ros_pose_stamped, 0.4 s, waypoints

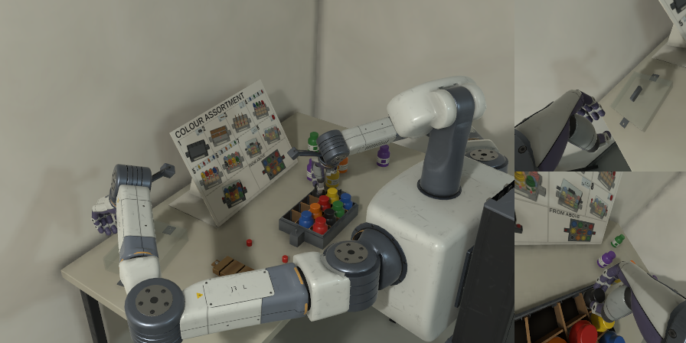R 538 -224 850, 0 0 -100, 77 -64 0, 21, tips 15 27 124, 24 63 125, 6 64 125, -10 43 56, -22 42 51. L 615 370 972, 0 0 -100, -100 0 0, 30, tips 15 -24 124, 21 -69 126, 4 -69 125, -12 -70 122, -28 -72 109. Base. Camera -391 857 1833, 62 -56 -55, -68 -73 -2
right_pose: {position: {x: 0.5378, y: -0.2236, z: 0.8501}, orientation: {x: 0.906, y: 0.423, z: 0.000, w: 0.002}}
right_gripper: {position: 0.0214}
right_thumb: {thumb_x: 0.0149, thumb_y: 0.0273, thumb_z: 0.1241}
right_index: {index_x: 0.0238, index_y: 0.0629, index_z: 0.1254}
right_middle: {middle_x: 0.0059, middle_y: 0.0644, middle_z: 0.1250}
right_ring: {ring_x: -0.0100, ring_y: 0.0434, ring_z: 0.0555}
right_little: {little_x: -0.0218, little_y: 0.0417, little_z: 0.0508}
left_pose: {position: {x: 0.6154, y: 0.3700, z: 0.9715}, orientation: {x: 0.707, y: -0.707, z: 0.000, w: 0.000}}
left_gripper: {position: 0.0303}
left_thumb: {thumb_x: 0.0151, thumb_y: -0.0240, thumb_z: 0.1241}
left_index: {index_x: 0.0210, index_y: -0.0692, index_z: 0.1255}
left_middle: {middle_x: 0.0041, middle_y: -0.0694, middle_z: 0.1249}
left_ring: {ring_x: -0.0124, ring_y: -0.0696, ring_z: 0.1217}
left_little: {little_x: -0.0276, little_y: -0.0723, little_z: 0.1091}
base: {forward: 0.0000, left: 0.0000, turn_left: 0.000}

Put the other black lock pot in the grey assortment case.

right_pose: {position: {x: 0.5376, y: -0.2236, z: 0.8563}, orientation: {x: 0.906, y: 0.423, z: 0.003, w: 0.004}}
right_gripper: {position: 0.0263}
right_thumb: {thumb_x: 0.0147, thumb_y: 0.0237, thumb_z: 0.1242}
right_index: {index_x: 0.0238, index_y: 0.0664, index_z: 0.1257}
right_middle: {middle_x: 0.0060, middle_y: 0.0677, middle_z: 0.1251}
right_ring: {ring_x: -0.0104, ring_y: 0.0429, ring_z: 0.0556}
right_little: {little_x: -0.0214, little_y: 0.0417, little_z: 0.0509}
left_pose: {position: {x: 0.6156, y: 0.3698, z: 0.9713}, orientation: {x: 0.707, y: -0.707, z: 0.000, w: 0.001}}
left_thumb: {thumb_x: 0.0152, thumb_y: -0.0240, thumb_z: 0.1245}
left_index: {index_x: 0.0209, index_y: -0.0689, index_z: 0.1257}
left_middle: {middle_x: 0.0041, middle_y: -0.0687, middle_z: 0.1254}
left_little: {little_x: -0.0274, little_y: -0.0723, little_z: 0.1091}
base: {forward: -0.0001, left: 0.0006, turn_left: 0.000}
